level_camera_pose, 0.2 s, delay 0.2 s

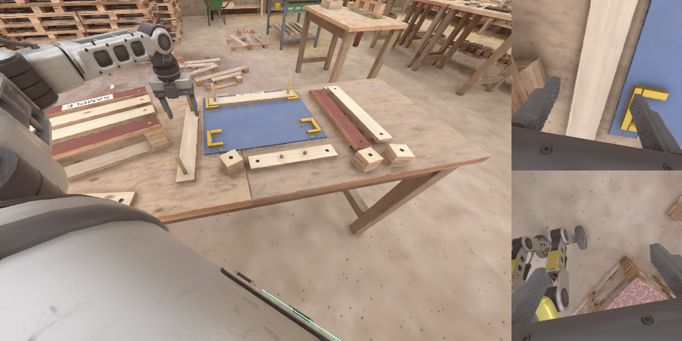R 445 121 -65, 0 100 0, 88 0 -48, 110. L -251 340 521, 0 100 0, 98 0 17, 76. Base. Head 29 52. Camera 433, 0 78 62, 100 0 0
R611530234500600500588500452110 L437585380500600500598500517076 B500500500 E500500

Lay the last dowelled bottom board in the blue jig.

L439596373500600500598500517076
